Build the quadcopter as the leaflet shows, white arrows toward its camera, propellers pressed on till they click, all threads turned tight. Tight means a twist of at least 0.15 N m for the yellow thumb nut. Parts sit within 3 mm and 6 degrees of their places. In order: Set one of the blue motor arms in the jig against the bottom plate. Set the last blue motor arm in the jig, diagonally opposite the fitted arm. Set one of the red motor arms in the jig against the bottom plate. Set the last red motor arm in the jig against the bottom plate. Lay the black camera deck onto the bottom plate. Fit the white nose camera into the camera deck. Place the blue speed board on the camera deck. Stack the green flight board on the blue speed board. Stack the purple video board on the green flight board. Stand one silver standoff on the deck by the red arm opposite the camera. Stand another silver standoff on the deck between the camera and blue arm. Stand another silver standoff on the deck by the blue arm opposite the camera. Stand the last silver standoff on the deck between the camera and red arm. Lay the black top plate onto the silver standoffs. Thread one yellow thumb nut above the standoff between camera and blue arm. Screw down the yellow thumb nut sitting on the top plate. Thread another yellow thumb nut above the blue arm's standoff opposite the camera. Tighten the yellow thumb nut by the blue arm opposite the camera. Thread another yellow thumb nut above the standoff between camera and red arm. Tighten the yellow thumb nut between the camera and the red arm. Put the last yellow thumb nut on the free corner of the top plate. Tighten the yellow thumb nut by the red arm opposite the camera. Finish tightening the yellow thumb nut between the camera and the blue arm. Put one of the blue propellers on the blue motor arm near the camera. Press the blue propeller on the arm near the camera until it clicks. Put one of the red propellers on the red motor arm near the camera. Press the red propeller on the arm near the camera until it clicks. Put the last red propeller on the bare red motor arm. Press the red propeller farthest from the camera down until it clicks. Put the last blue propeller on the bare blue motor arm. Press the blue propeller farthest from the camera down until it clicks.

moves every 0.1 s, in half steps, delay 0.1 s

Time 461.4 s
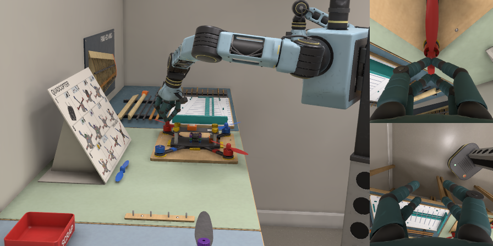C515 R616569758500600500521500402042t519471631i519529631m481529631r481471631e683546742 L480613683479594527421500439000t518507631i519493631m481493630r481505631e515538599

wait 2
L501508499t500497499i500504498m500503498r500496498
L501502499t500499500i500500499m500501500r500501500
L501494499t500502500i500498500m500498500r500502500
L501486499t500505500i500495500m500496500r500504500
L501480499t500512500i500489500m500490500r500511500
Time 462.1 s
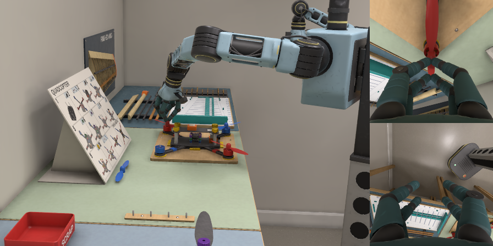C515 R616569758500600500521500402042t519471631i519529631m481529631r481471631e683547742 L480613683479594527421500439000t518507631i519492631m481492631r481507631e515538598

L500476497t500512500i500489500r500512500
L502482496t500508500i500492500m500492500
hold
hold
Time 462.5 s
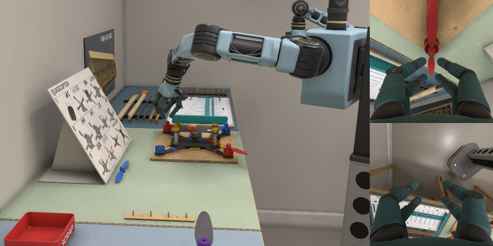C515 R616568758500600500521500402042t519471631i519529631m481529631r481471631e683547742 L480610683479594527421500439021t518519631i519481631m481482631r481518631e515536598

hold
L498492486500502500500
L491486467500504500500
L481486430501510501500
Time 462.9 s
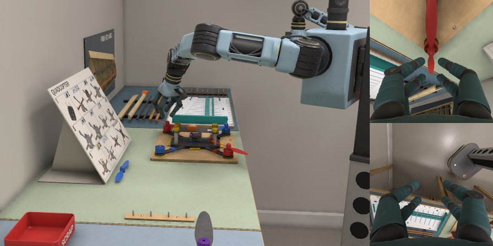C515 R616569758500600500521500402042t519471631i519529631m481529631r481471631e683547742 L480609681479594527420500440022t518519631i519481631m481481631r481519631e515536596

L471492393500514500500
L462500360500518500500
L457508343500520500500e508506371
L455512336500520500500
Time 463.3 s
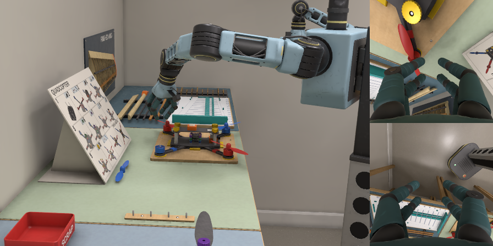C515 R616568758500600500521500402042t519471631i519529631m481529631r481471631e683547742 L474608661481594529415500447022t518519631i519481631m481481631r481519631e514536578

L455514333500520500500
L455514333499522499500
L455514333499522499500
L455514333499522499500
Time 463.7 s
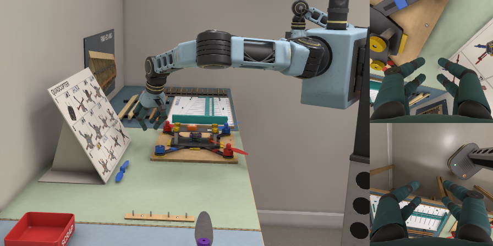C515 R616568758500600500521500402042t519471631i519529631m481529631r481471631e683547742 L466610634485594532409500458022t518519631i519481631m481481631r481519631e519540558

L455514333500522500500
L455514333500522500500
L455512336500522500500
L457514343499520501500e519510474
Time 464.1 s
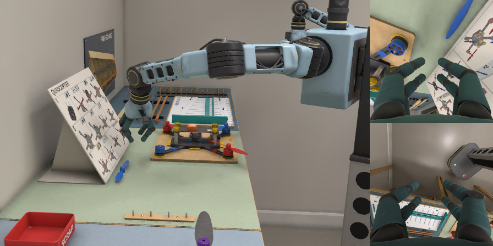C515 R616568758500600500521500402042t519471631i519529631m481529631r481471631e683547742 L458613606490594534405500470022t518519631i519481631m481481631r481519631e525544546

L460516359499518501500
L472522394499514501500
L484524433
L493516466
